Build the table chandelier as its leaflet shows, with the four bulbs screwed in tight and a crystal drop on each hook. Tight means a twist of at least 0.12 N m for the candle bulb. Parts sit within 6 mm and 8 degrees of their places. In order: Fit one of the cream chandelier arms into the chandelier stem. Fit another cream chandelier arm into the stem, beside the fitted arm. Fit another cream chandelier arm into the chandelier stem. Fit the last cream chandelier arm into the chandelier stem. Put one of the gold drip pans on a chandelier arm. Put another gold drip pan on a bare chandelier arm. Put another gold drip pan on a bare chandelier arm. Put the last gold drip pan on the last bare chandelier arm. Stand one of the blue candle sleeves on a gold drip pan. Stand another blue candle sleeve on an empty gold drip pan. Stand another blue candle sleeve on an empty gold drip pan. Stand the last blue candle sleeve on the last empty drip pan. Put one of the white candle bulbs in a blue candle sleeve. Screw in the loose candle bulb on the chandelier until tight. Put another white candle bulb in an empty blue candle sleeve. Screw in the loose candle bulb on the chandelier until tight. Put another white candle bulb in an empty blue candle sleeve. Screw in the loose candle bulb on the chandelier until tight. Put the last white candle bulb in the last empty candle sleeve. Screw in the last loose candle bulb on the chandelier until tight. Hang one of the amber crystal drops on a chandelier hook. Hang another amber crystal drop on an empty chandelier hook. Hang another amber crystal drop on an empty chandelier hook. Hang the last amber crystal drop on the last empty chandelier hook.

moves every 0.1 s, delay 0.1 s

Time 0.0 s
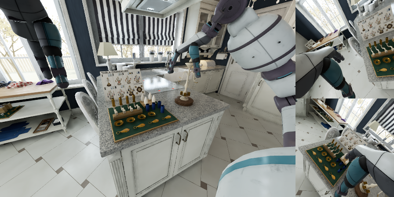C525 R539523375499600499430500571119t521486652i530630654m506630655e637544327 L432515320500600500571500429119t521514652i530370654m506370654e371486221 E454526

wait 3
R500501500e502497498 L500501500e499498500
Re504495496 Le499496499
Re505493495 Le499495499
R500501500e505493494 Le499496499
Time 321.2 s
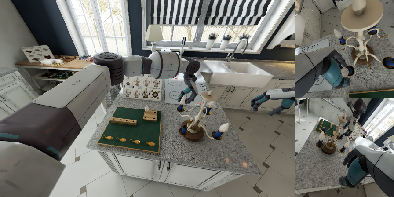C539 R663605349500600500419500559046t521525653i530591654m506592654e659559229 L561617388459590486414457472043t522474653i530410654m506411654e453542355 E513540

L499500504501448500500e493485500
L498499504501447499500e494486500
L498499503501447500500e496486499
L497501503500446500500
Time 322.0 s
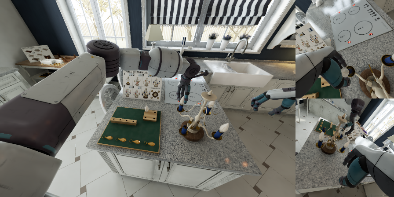C539 R663605349500600500419500559046t521525653i530591654m506592654e659559229 L561617389511590459523457412043t522474653i530410654m506411654e452532355 E513540

L496501498500443501500e511496499
L497499498500442501500e513497498
L497500497499441501500
L497500496499440501500e514502498
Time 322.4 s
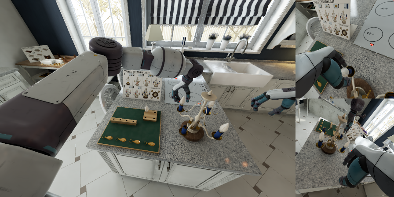C539 R663605349500600500419500559046t521525653i530591654m506592654e658559229 L560617390538590480579457457043t522474653i530410654m506411654e455531354 E513540

L498502496499453502500e513502499
L500499498500476502500
L501500499499493501500
hold
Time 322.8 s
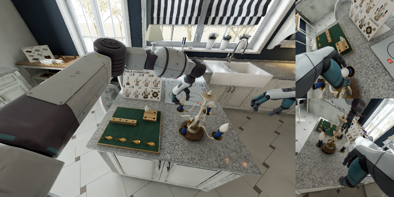C539 R663605348500600500419500559046t521525653i530591654m506592654e658559229 L560617389542591498590458494043t522474653i530410654m506411654e458532354 E513540

hold
Lt500498500i500501500m500501500
Lt500495500i500504500m500505500
Li500508500m500508500
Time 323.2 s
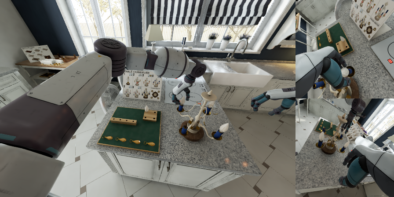C539 R663605348500600500419500559046t521525653i530591654m506592654e659559229 L560617389542591497590458495039t522472653i530412654m506412654e458532354 E513540

Lt500495500i500509500m500504500
Lt500496500i500501500m500505500
Lt500499500i500499500m500500501
Lt500492498i500505499m500502499
Lt501485496i500511497m500504498
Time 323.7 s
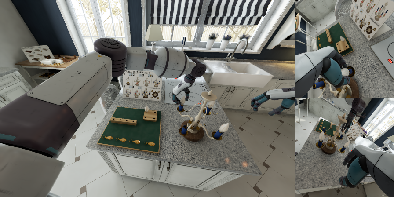C539 R663605348500600500419500559046t521525653i530591654m506592654e659559229 L560617389542591497590458494031t522468653i530416655m506417655e458532354 E513540

L500500500500504500500t501487497
L501500502500523500500t501487497i500511498m500506499
L503500503500545499500e492498501
L503500503500557499500
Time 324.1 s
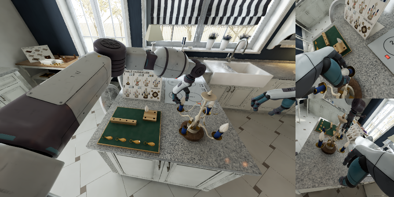C539 R663605348500600500419500559046t521525653i530591654m506592654e658559229 L560617390539591484585458468028t522466653i530417655m505419654e457532354 E513540

L504500502500560499500t501484496i499511497m501505498e489499501
L504501501500559499500t501482495i499513496m501506497e489501501
L505501500500558499500t501480495i499514496e490503502
L505501499500557499500e490506502
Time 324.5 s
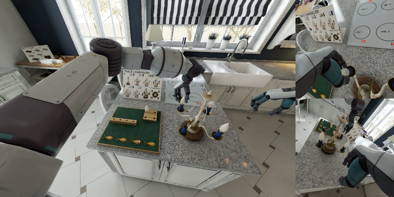C539 R663605348500600500419500559046t521525653i530591654m506592654e659559229 L561617389510591459525458413027t522466653i530418655m506419654e454532354 E513540

L505501498500557498500e491508502
L505500497500556498500e493509501
L504501496500555499500e495512501
L503501496499554499500e498514501
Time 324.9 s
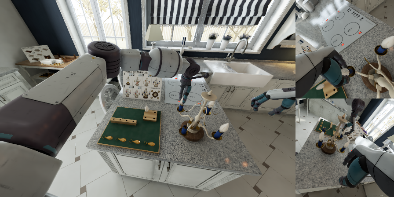C539 R663605348500600500419500559046t521525653i530591654m506592654e659559229 L561617388479591464456458421027t522466653i530418655m506419654e452535355 E513540

L502501496499554499500e499514501
L502501496499553499500e501515501
L501501496499553499500e504515500
L500500495499552499500e506514500
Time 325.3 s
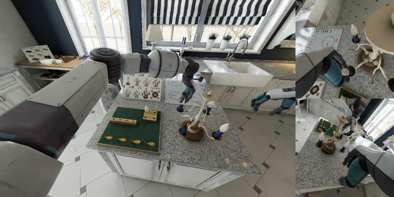C539 R663605348500600500419500559046t521525653i530591654m506592654e659559229 L561617388461591483417458464028t522466653i530418655m506419654e452541355 E513540

L499500495500553500500e508513499
L498501496500554500500e510513499
L498500496499555500500t501483495i500512496m500506498e511521498
L496500497499556500500t501480494i500514496e511523498
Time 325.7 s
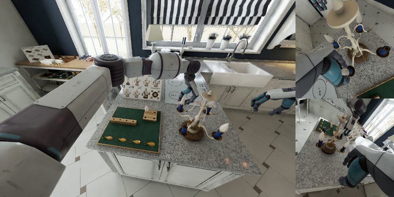C539 R663605349500600500419500559046t521525653i530591654m506592654e658559229 L560618387463591518418459540027t522466653i530418654m506419654e455547355 E513540

L495501498500557501500e512516498
L495500499500559501500e512506498
L495500500500559501500t501481495i499514496e512501498
L495500501500559501500e509498499
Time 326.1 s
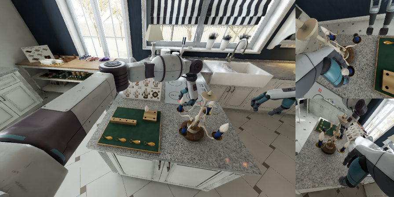C539 R663605348500600500419500559046t521525653i530591654m506592654e658559229 L559618388489591540473459587027t522466653i530418654m505419654e458552354 E513540

L495499502501553501500e507497499
L496500502501546501500e505492500
L496499503501541501500e503488500
L496500503501540501500e502489500
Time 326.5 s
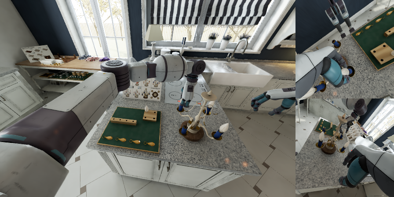C539 R663605348500600500419500559046t521525653i530591654m506592654e658559229 L559618388513591540525458587026t524465653i530417654m505419654e460549354 E513540

L496500503501539501500e500493500
L497499504501539501500t497482495m501506498e499494500
L498500504500540501500e498495500
L498500504500539500500t494483495e497494501
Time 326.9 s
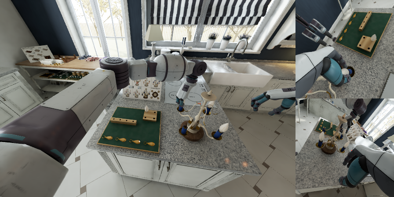C539 R663605348500600500419500559046t521525653i530591654m506592654e659559229 L559617389534591525571458556023t526464653i530422653m505419654e459547354 E513540

L500501502500527500500
L501502499501513500500t494483495i500508498m501507497
hold
Lt492484494i500506498m501508497
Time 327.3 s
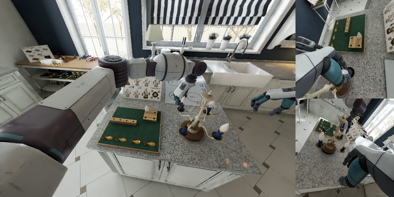C539 R663605348500600500419500559046t521525653i530591654m506592654e659559229 L559617389538591519580458543021t527463653i530424653m505419654e458546354 E513540

hold
Lt494490497i500504499m501505498
Lt499498500i500501500m500501500
Lt500500501i500499500m500499500
Lt499500500
Lt499500500i500498500m500498500
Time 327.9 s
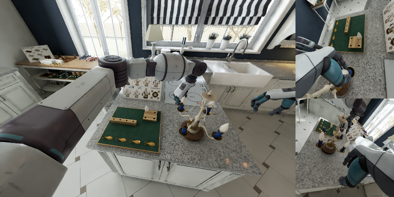C539 R663605348500600500419500559046t521525653i530591654m506592654e659559229 L559617389538591519580458542024t529466653i530423653m505418654e458546354 E513540

Lt499501499m500498500
L501501499t498504500i500495501m500495500
Lt495509500i499489501m500492500
Lt493511500i499486501m501493500
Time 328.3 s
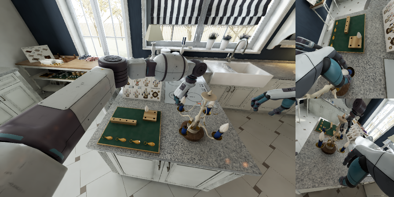C539 R663605348500600500419500559046t521525653i530591654m506592654e658559229 L559618389538591519580458542034t527470653i530417654m505413654e458546354 E513540

Lt495506500
Li500497500
hold
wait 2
L500490500
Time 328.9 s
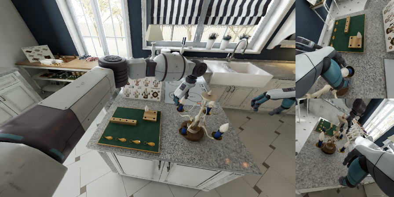C539 R663605348500600500419500559046t521525653i530591654m506592654e658559229 L559618389538591519580458542046t522476653i530408654m506409654e458546354 E513540

L500479500
L500471500
L499473500500499500500
L494482501499496501500
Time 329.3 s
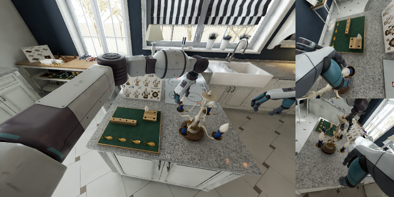C539 R663605348500600500419500559046t521525653i530591654m506592654e659559229 L559609389538590520580457542046t522476653i530408654m506409654e458542354 E513540

L488492503499492502500e493494501
L478503505498484502500e487499502
L469510507498476503500
L462514509496467503500
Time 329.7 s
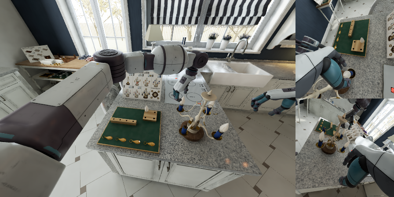C539 R663605348500600500419500559046t521525653i530591654m506592654e658559229 L553607390532592524573460556046t522476653i530409654m506409654e452541355 E513540

L461516508494461503500e476514502
L462516509493457502500e473514501
L465515509493456502500e471514500
L466515509492456501500e468516500
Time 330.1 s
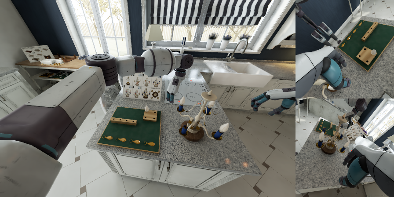C539 R663605349500600500419500559046t521525653i530591654m506592654e659559229 L535614395511595530526469591046t522476653i530409654m506409654e442547356 E513540

L466516509491456499500e464517499
L466514509491456498500e459517496
L466512509492457497500e456515494
L466514509492457497500e452515492
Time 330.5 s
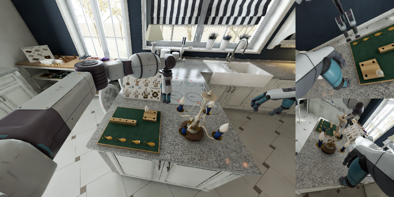C539 R663605349500600500419500559046t521525653i530591654m506592654e658559229 L523619398497598521474479594046t522476653i530409654m506409654e426553355 E513540

L467515509492458496500e449515490
L470514508494463496500e452513489
L473513508495467496500e455511487
L475517507496468496500e457512486
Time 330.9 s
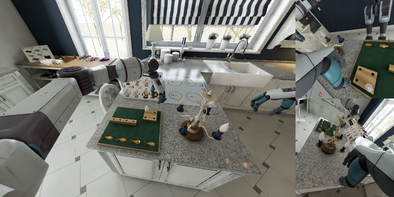C539 R663605348500600500419500559046t521525653i530591654m506592654e659559229 L510625401492599508427489567046t522476653i530409654m506409654e408558351 E513540

L475523507497467496500e456513483
L473528507498467495500e454514480
L472529507499467494500e455512478
L475529506500473495500
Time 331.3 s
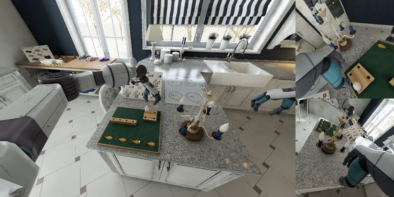C539 R663605348500600500419500559046t521525653i530591654m506592654e658559229 L500634404496600500404496528046t522476653i530409654m506409654e390563345 E513540

L481525504501481496500
L491515502501490498500
L497506501
hold
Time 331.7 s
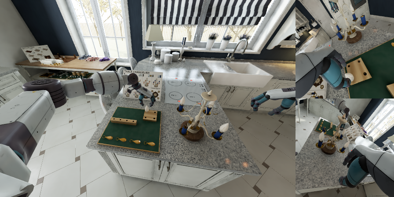C539 R663605349500600500419500559046t521525653i530591654m506592654e659559229 L494643406500600499400500504046t522476653i530409654m506409654e384566341 E513540

hold
hold
hold
hold
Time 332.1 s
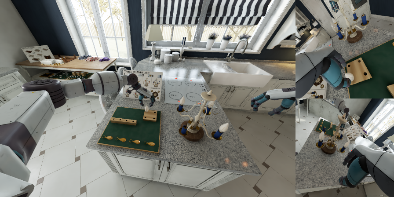C539 R663605349500600500419500559046t521525653i530591654m506592654e658559229 L493643406500600500400500504046t522476653i530409654m506409654e383566341 E513540

hold
hold
L500510500
L500519500
L500525500
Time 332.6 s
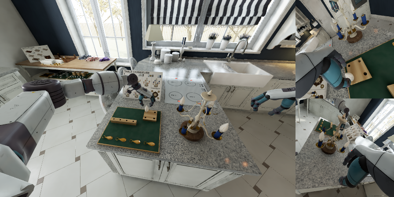C539 R663605349500600500419500559046t521525653i530591654m506592654e658559230 L493647406500600500400500504046t522476653i530409654m506409654e384568341 E513540

L500522501e503509500
L500521500e503507500
L500520500e503508500
L500512500e502506500
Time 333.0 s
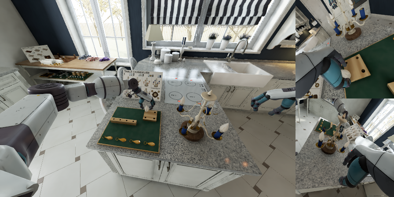C539 R663605348500600500419500559046t521525653i530591654m506592654e659559229 L494654406500600499400500504046t522476653i530409654m506409654e386571341 E513540

Le500502499
hold
hold
hold
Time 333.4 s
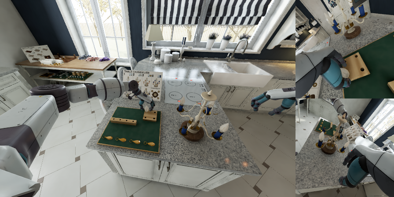C539 R663605349500600500419500559046t521525653i530591654m506592654e659559229 L493656406500600500400500504046t522476653i530409654m506409654e386572341 E513540

hold
Lt499498500m500501500
Lt499495500i500504500m500504500
Lt500491500i500507500m500508500
